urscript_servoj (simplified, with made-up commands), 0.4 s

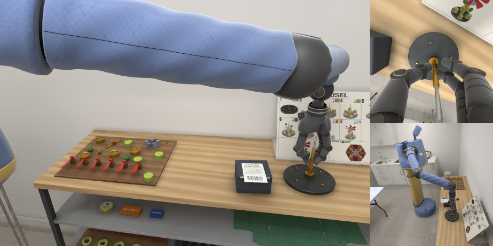R joints 68 51 -71 49 -82 -11 136, 846 -709 96, -1 -1 -100, 61 -79 0, 11, tips 0 -8 175, 15 32 178, -15 20 177. Torso joints 902. Base. Camera -92 -703 638, 80 43 -41, 45 -89 -5
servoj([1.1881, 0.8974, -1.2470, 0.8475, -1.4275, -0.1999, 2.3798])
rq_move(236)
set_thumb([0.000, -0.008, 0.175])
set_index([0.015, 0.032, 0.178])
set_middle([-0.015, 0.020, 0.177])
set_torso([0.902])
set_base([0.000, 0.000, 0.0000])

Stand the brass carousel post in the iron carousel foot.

servoj([1.1696, 0.8805, -1.1845, 0.8115, -1.4494, -0.2395, 2.7381])
rq_move(255)
set_thumb([0.000, -0.008, 0.173])
set_index([0.015, 0.033, 0.178])
set_middle([-0.015, 0.001, 0.170])
set_base([0.000, 0.000, -0.0001])
